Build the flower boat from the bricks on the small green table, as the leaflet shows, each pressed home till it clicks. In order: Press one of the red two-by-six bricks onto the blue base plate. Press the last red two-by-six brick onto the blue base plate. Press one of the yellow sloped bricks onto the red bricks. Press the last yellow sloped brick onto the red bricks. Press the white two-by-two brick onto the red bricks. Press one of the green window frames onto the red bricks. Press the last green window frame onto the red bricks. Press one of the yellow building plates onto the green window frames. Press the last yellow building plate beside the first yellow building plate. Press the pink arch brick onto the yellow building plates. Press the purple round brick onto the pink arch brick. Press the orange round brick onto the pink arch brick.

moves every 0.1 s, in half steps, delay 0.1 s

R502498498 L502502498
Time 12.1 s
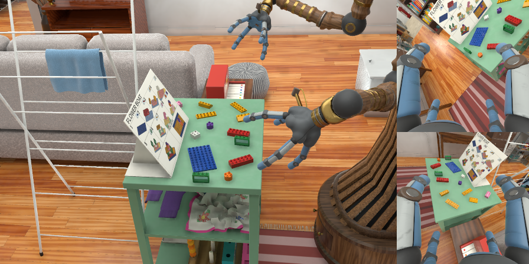C535 R546710734450556433449543574195t500390679i609500679m500609679r391500679e667690721 L546706530431565532535492593196t500610679i610500679m500390679r390500679e663692574

Ri503500499r497500499 L502504496
Ri513500494r487500494
R502502496i523500489r477500489
Ri526500486r474500486
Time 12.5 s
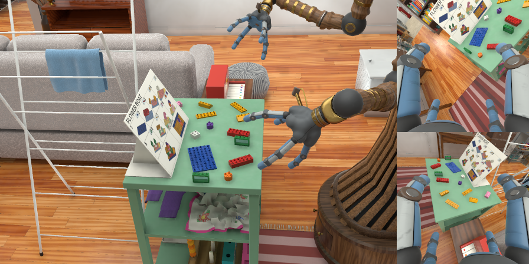C535 R546710734450556433449543574195t500390679i616500676m500609679r384500676e667690721 L546706530431565531535492593196t500610679i610500679m500390679r390500679e664692574

Ri522500486r478500486
Ri515500488r485500488
Ri509500492r491500492
hold
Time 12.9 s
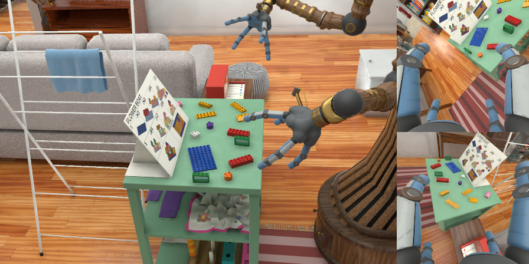C535 R546710734450556433449543574195t500390679i642500660m500609679r358500660e667690721 L546706530431565531535492593196t500610679i610500679m500390679r390500679e664692574

hold
hold
hold
Re482496510
hold
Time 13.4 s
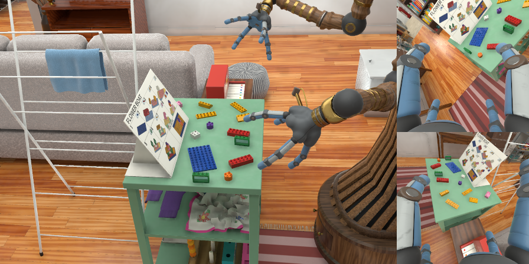C535 R546710734450556433449543574195t500390679i646500657m500609679r354500657e667690721 L546706530431565531535492593196t500610679i610500679m500390679r390500679e664692574

hold
Re482494510
hold
Re480494508
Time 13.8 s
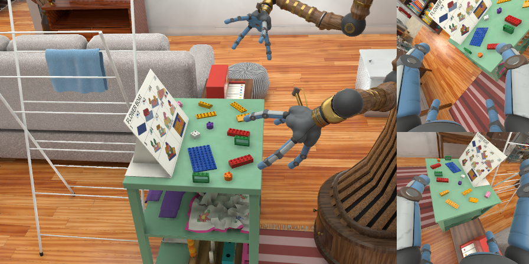C535 R546710734450556433448543574195t500390679i646500657m500609679r354500657e666690719 L546706530431565531535492593196t500610679i610500679m500390679r390500679e664692574

hold
Re480496508
R504500494502502500500t500504500m500497500
R514502476508506500500t500509500m500491500
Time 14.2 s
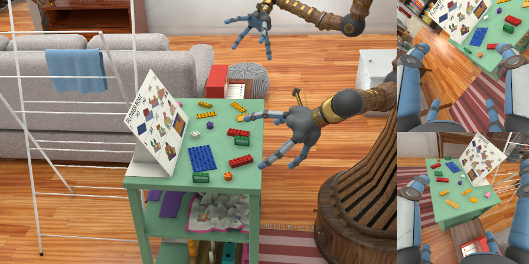C535 R546710734450556434449543574195t500390679i646500657m500609679r354500657e665690717 L546706530431565531535492593196t500610679i610500679m500390679r390500679e664692574

R529506460514512502500t500512500m500488500
R537506445518516504500t500510500m500489500
R543508435520520504500t500507500m500489500
R545510431520520506500t500505500m500489500
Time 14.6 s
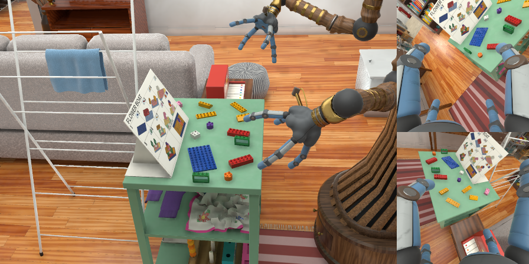C535 R552711725443562445456533583173t500404679i646500657m500596679r354500657e677693709 L546706530431565531535492593196t500610679i610500679m500390679r390500679e664692574

R543510431520520506500t500505500m500489500
R543510433520520506500t500506500m500489500
R543510433518520508500t500507500m500489500e599484462
R541510435518520510500t500508500m500489500e598478474
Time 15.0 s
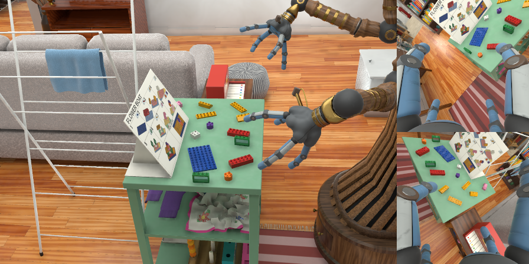C535 R562713711433566465469518593152t500411679i646500657m500583679r354500657e700692697 L546706529431565531535492593196t500610679i610500679m500390679r390500679e664692574

R539508441516518508500t500508500m500489500e588478487
R531506453510512506500t500508500m500489500e562482493
R523506464506506504500t500508500m500488500e536488493
R510506480t500508500m500488500
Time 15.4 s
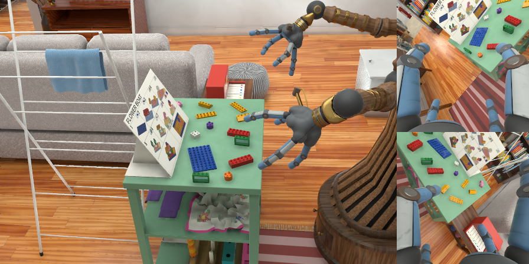C535 R569714701426564479479507597129t500421679i646500657m500570679r354500657e720687692 L546706529431565531535492593196t500610679i610500679m500390679r390500679e664692574

R502504490t500508500m500488500
Rt500509500m500488500
R502502496t500511500m500487500
Rt500512500m500487500
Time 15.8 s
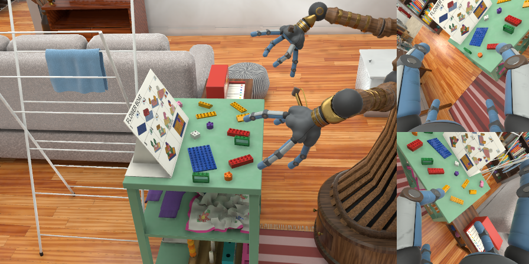C535 R569714699426564480479506598105t500431679i646500657m500555679r354500657e723686691 L546706530431565531535492593196t500610679i610500679m500390679r390500679e664692574

Rt500512500m500487500
R502502494t500513500m500487500
R502504494t500513500m500487500
R502504494t500513499m500488499
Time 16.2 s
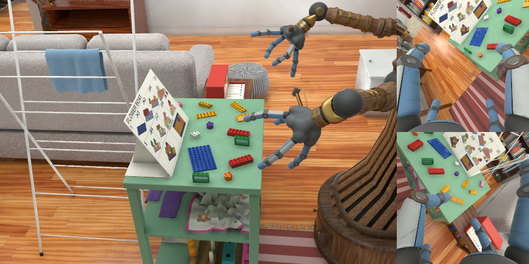C535 R570714699426564480479506598073t500447679i646500657m500540679r354500657e723686691 L546706530431565531535492593196t500610679i610500679m500390679r390500679e664692574

Rt500513499m500493499
Rt500513500m500496500
Rt500511500m500498500
Rt500501499i500500501m500495498r500500501
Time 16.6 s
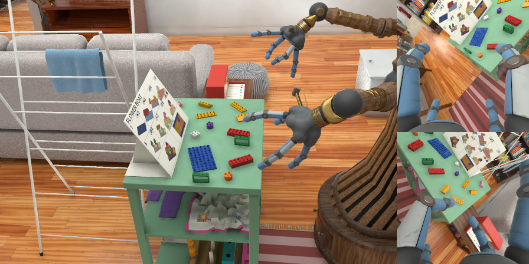C535 R570715699426564480479506598048t500464679i646500657m500531679r354500657e723686691 L546706530431565531535492593196t500610679i610500679m500390679r390500679e664692574

Rt500508496i497500503m500484493r503500503
Rt500501500i500500501m500499500r500500501e498502520
Rt500507498i497500503m500493497r503500503
Rt500511496i494500505m500489494r506500505e498502516
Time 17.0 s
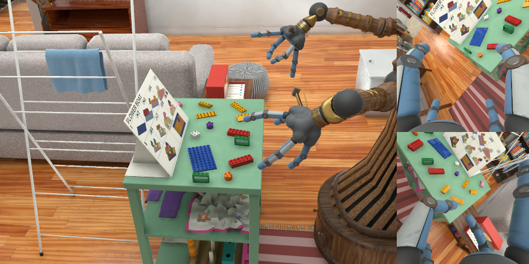C535 R570715699426564480479506598034t500469677i645500658m500523676r355500658e724686693 L546706529431565531535492593196t500610679i610500679m500390679r390500679e664692574

Rt500499501i501500499m500507502r499500499
Rt500496503
Rt500494504m500513506
hold
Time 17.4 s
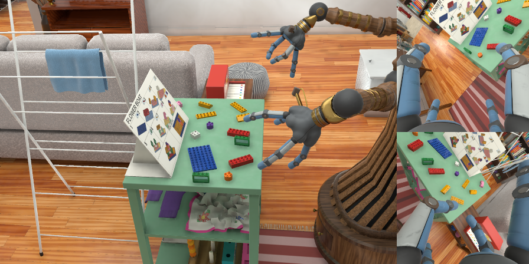C535 R570715699426564480479506598038t500470678i645500659m500527677r355500659e724686694 L546706530431565531535492593196t500610679i610500679m500390679r390500679e664691574

hold
hold
B505501507
B513503519
B523505533
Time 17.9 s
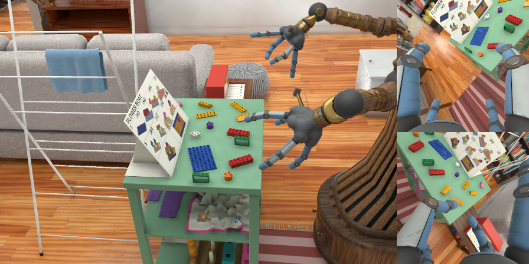C535 R568714697426564479478506597040t500470679i646500658m500530679r354500658e723686694 L547706527430565530534493594196t500610679i610500679m500390679r390500679e663691574

B533507545
B540509556
B545511564
B548512569
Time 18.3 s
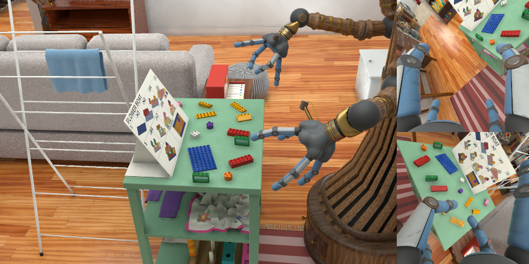C535 R545715673430564468463506593040t500470679i646500658m500530679r354500658e702686694 L550706502427565519519493598196t500610679i610500679m500390679r390500679e659691567

B549512571
R503504503500502500500 B549516573
B546517569
B541511558
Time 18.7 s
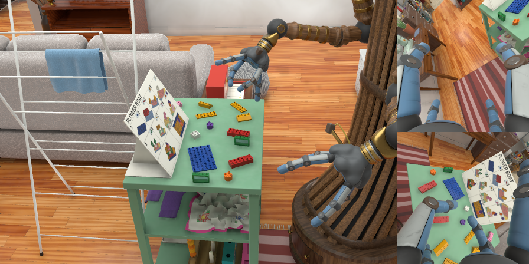C535 R524713633438564454445506583040t500470679i646500658m500530679r354500658e668686688 L565706467424565503498492600196t500610679i610500679m500390679r390500679e655691555

B534506547
B525503534
B513502520
hold
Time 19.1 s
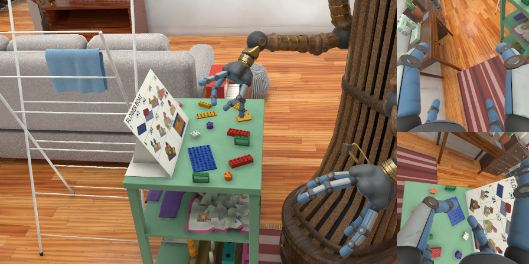C535 R508715606445564446434506575040t500470679i646500658m500530679r354500658e644686679 L572707447425566493484492598196t500610679i610500679m500390679r390500679e653692546

hold
hold
hold
hold
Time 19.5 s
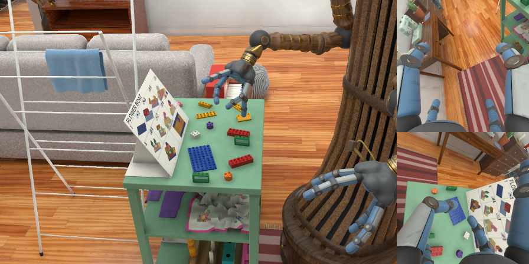C535 R512714608445564446434506575040t500470679i646500658m500530679r354500658e645686678 L575705449424565493484493599196t500610679i610500679m500390679r390500679e654692545

hold
hold
hold
hold
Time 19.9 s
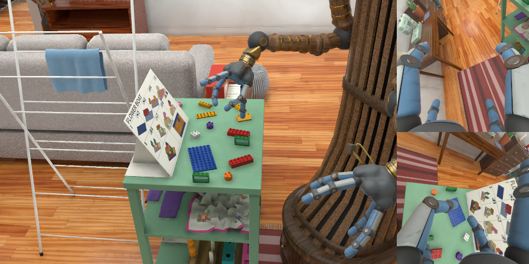C535 R510715606445564446434506575040t500470679i646500658m500530679r354500658e643687678 L573706447425565493484492598196t500610679i610500679m500390679r390500679e653692545

hold
R507520488506502494500 L500506496
R511540481510504487500 L496506495
R513554475514504480500
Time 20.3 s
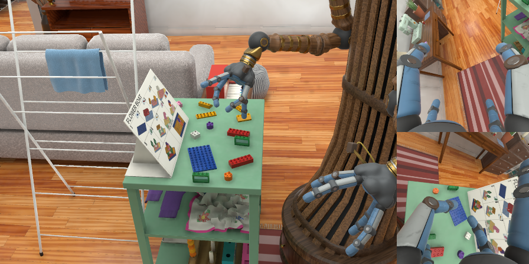C535 R512717605447567448435506575040t500470679i646500658m500530679r354500658e643687678 L574706448425565493484493598196t500610679i610500679m500390679r390500679e653692545

R518562474518506474500
R522566471522508471500
R524564472522508471500
R522564471521508473500
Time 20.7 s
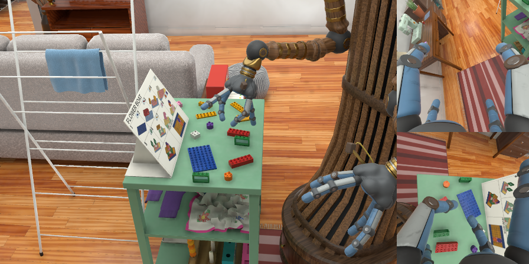C535 R516731600459582461440507580040t500470679i646500657m500530679r354500658e636689674 L574706448425565493484493598196t500610679i610500679m500390679r390500679e653692545

R520566470521508473500
R520566470523508474500
R519566472523508474500
R520564475522510476500
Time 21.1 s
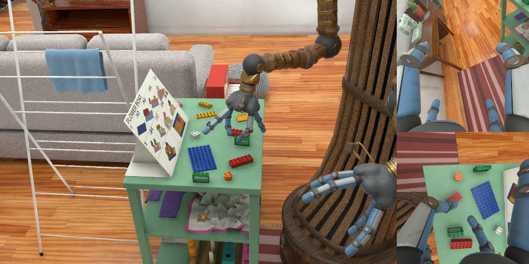C535 R522746595474594478447505584040t500470679i646500657m500530679r354500658e624692670 L574706448425565493484493598196t500610679i610500679m500390679r390500679e653692545

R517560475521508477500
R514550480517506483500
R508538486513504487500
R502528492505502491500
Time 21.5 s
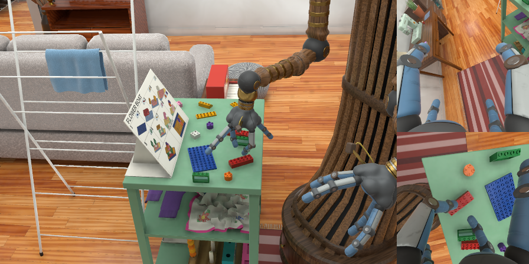C535 R526758592488599494453500588040t500470679i646500657m500530679r354500658e610693665 L574706448425565493484493598196t500610679i610500679m500390679r390500679e653692545

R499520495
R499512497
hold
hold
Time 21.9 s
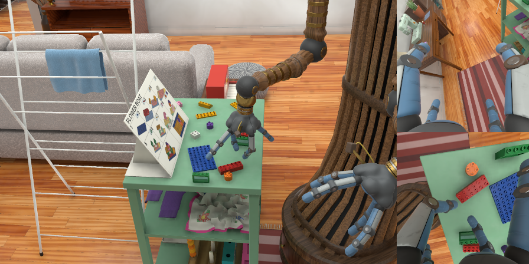C535 R526761591490599495453500588040t500470679i646500657m500530679r354500658e607693663 L574706448425565493484493598196t500610679i610500679m500390679r390500679e653692545

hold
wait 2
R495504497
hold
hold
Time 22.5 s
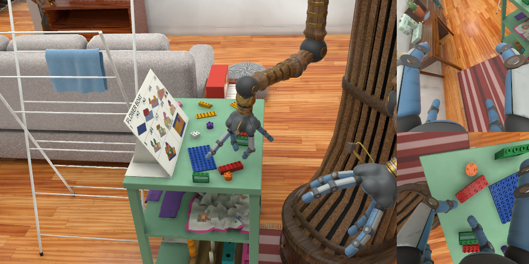C535 R526761591490599495453500588040t500470679i646500657m500530679r354500658e607693663 L574706448425565493484492598196t500610679i610500679m500390679r390500679e653692545

hold
R499502509503488499500
R499500521503476499500
R500498523503470499500
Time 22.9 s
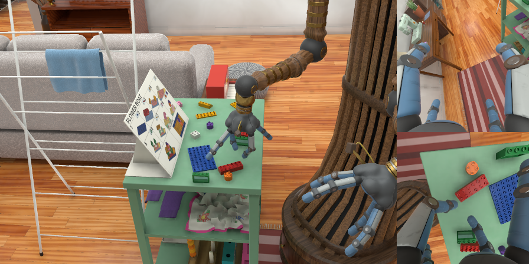C535 R526761593491599495447499585040t500470679i646500657m500530679r354500658e607693664 L574706447425565493484492598196t500610679i610500679m500390679r390500679e653692545

R500498523504466498500
R499498525504464498500
R497498524504464500500
R497500524504464500500
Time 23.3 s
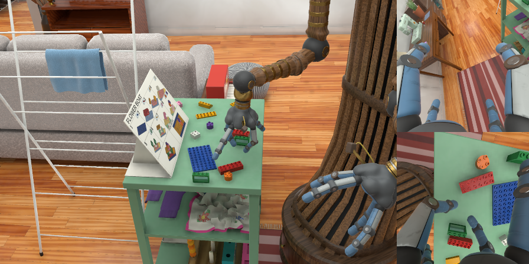C535 R526760599493600495427498568040t500470679i646500657m500530679r354500658e610693665 L574706448425565493484492598196t500610679i610500679m500390679r390500679e653692545

R500498523504464498500
R500498523504464498500
R500498523504464498500
R500500523504464498500
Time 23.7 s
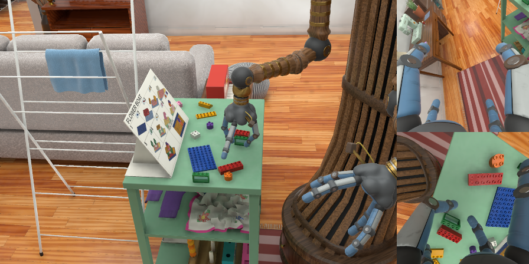C535 R526759605495600495410498544040t500470679i646500657m500530679r354500658e612693666 L574706448425565493484492598196t500610679i610500679m500390679r390500679e653692545

R498500522501464498500
R498498522501464498500
R499498525504464498500
R499498525504464498500
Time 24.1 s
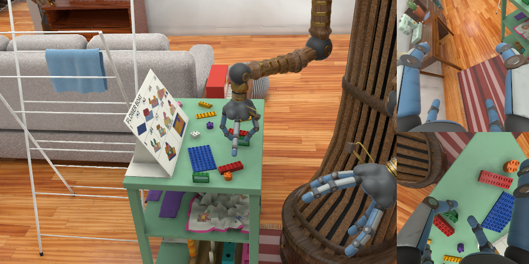C535 R526757611498600495401498516040t500470679i646500657m500530679r354500658e614693668 L574706448425565493484492598196t500610679i610500679m500390679r390500679e653692545

R497498524501464498500
R498498522501464498500
R500498523501466498500
R500500523501464498500
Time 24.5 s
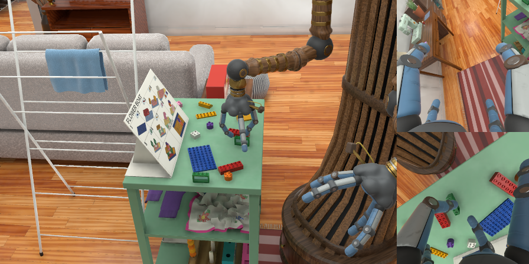C535 R526756617500600496401499488040t500470679i646500657m500530679r354500658e615693669 L574706448425565493484492598196t500610679i610500679m500390679r390500679e653692545

R499500525501464498500
R499500525501464498500
R499500525501464498500
R498498522499464497500
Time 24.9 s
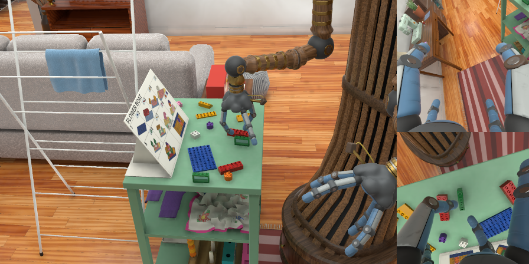C535 R526756623502600496408500460040t500470679i646500657m500530679r354500658e616692670 L574706448425565493484492598196t500610679i610500679m500390679r390500679e653692545

R498498522499464497500
R500500523501464498500
R499502525501466498500
R497502524499466497500
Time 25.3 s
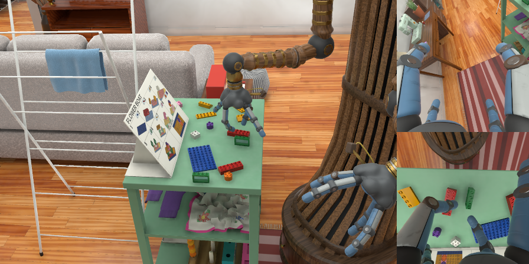C535 R527755629505600496423501436040t500470679i646500657m500530679r354500658e617692671 L574706448425565493484492598196t500610679i610500679m500390679r390500679e653692545

R499504525499464497500
R499504525499464497500
R500506523499464497500
R498510522497464498500
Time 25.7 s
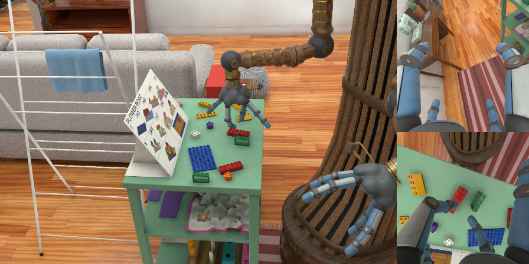C535 R526755635508600496445501417040t500470679i646500657m500530679r354500658e617692672 L574706448425565493484492598196t500610679i610500679m500390679r390500679e653692545

R499514521497464498500
R499520513498466499500
R499526506498470499500
R499524502499484497500
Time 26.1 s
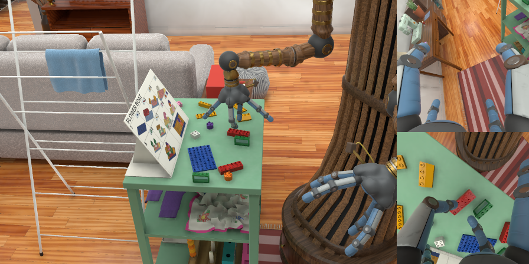C535 R527758640510599496470500405040t500470679i646500657m500530679r354500658e617692673 L574706448425565493484492598196t500610679i610500679m500390679r390500679e653692545

R499518497501496498500
R499510497
hold
hold
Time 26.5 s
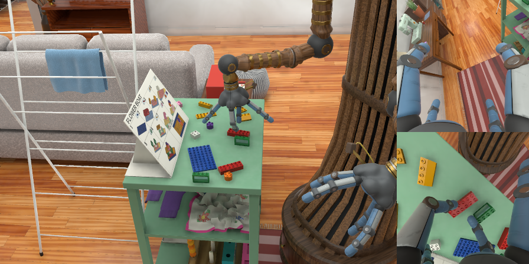C535 R527761640511599497474500403040t500470679i646500657m500530679r354500658e616692673 L574706448425565493484492598196t500610679i610500679m500390679r390500679e653692545

hold
R501524498
R503544499
R503544499
R499534497
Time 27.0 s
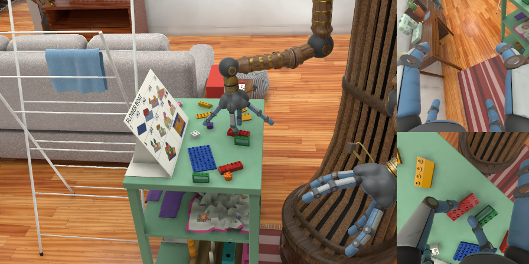C535 R527766640511599497474500403040t500470679i646500657m500530679r354500658e617692673 L574706448425565493484492598196t500610679i610500679m500390679r390500679e653692545

R499520497
R499508497
hold
Rt500503500m500498500
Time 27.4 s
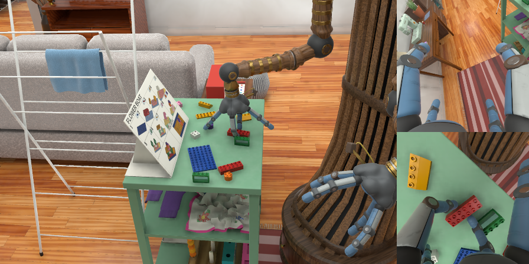C535 R527770640511599497474500403040t500470679i646500657m500530679r354500658e617692673 L574706448425565493484493598196t500610679i610500679m500390679r390500679e653692545

Rt500505500m500495500
hold
Rt500505500m500495500
Rt500505500m500495500
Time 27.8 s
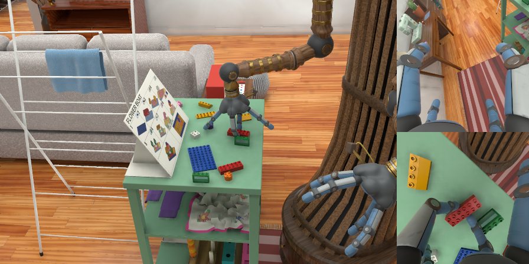C535 R527770640511599497474500403032t500475679i646500657m500526679r354500658e617692673 L574706448425565493484492598196t500610679i610500679m500390679r390500679e653692545

Rt500505500m500495500
Rt500502499i499500501m500496498r501500501
Rt500504497i496500503m500492495r504500503
Rt500507495i493500506m500487493r507500506
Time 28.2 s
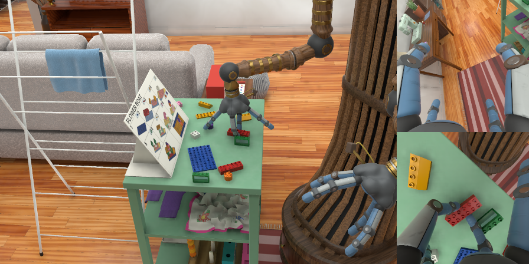C535 R527770640511599497474500403029t500476680i646500658m500524680r354500658e617692673 L574706448425565493484493598196t500610679i610500679m500390679r390500679e653692545

Ri492500506m500488494r508500506
R499500497t500509496i492500506r508500506
R499484497500502500500i492500506r508500506
R498462496500506500500i492500505r508500505
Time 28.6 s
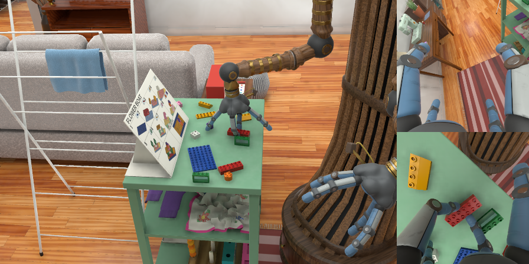C535 R527769640511599497474500404027t500477678i636500665m500523678r364500665e617692673 L574706448425565493484492598196t500610679i610500679m500390679r390500679e653692545

R489444491502518501500t500508496i492500505r508500505
R479436480502528501500i492500505r508500505
R461448465500534500500i492500505r508500505
R445466451500536500500i491500505r509500505
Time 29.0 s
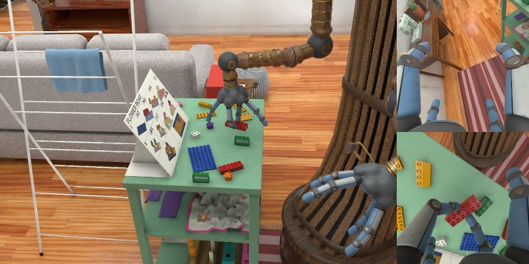C535 R524756637509600495458499409027t500477679i627500671m500523678r373500671e616692672 L574706448425565493484493598196t500610679i610500679m500390679r390500679e653692545

R438486444501534498500i492500504r508500504
R434502442501534498500
R434510442500536500500i495500502r505500502
R436514443499536502500
